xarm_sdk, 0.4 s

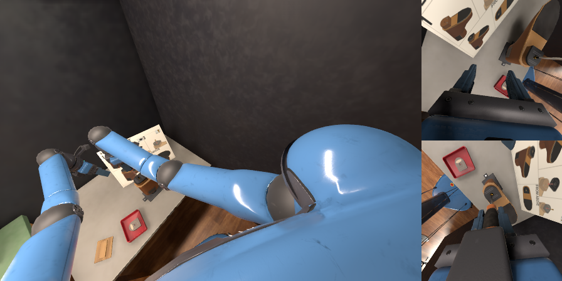R 616 129 371, 0 -1 -100, 100 -4 0, 30. L 708 274 301, 6 -34 -94, -79 -59 16, 66. Base. Camera 96 -40 986, 56 -33 -76, -51 -86 0
right.set_servo_cartesian([616.2, 129.0, 371.1, 179.8, 0.4, 87.5])
right.set_gripper_position(272)
left.set_servo_cartesian([707.9, 273.6, 301.5, 170.2, -17.4, -50.3])
left.set_gripper_position(599)
base.move(0.0, 0.0, 0.0)

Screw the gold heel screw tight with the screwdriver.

right.set_servo_cartesian([616.6, 129.1, 367.7, 179.7, 0.2, 33.1])
right.set_gripper_position(0)
left.set_servo_cartesian([708.4, 273.8, 301.3, 170.2, -17.4, -50.3])
base.move(0.2, 0.1, 0.0)
